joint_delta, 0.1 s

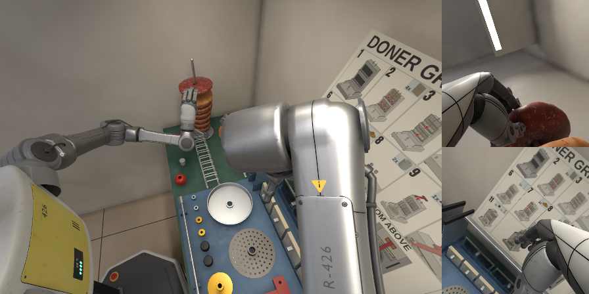R joints 89 59 -43 95 -107 100 -130, 620 -170 511, 0 0 -100, 100 0 0, 104, tips 9 -10 133, 25 112 135, 7 113 135, -11 113 131. L joints 28 52 -45 83 -78 -95 101, 657 484 330, 54 82 17, 3 18 -98, 13, tips 16 -36 133, 25 -66 136, 7 -66 134, -11 -64 131. Torso joints 689. Base. Camera 400 -318 899, 28 60 -75, 88 -46 -4

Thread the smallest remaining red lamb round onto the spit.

Rt500500500m500500500r500500500 L501500496499500497501488t500500500i500500500 B500500500
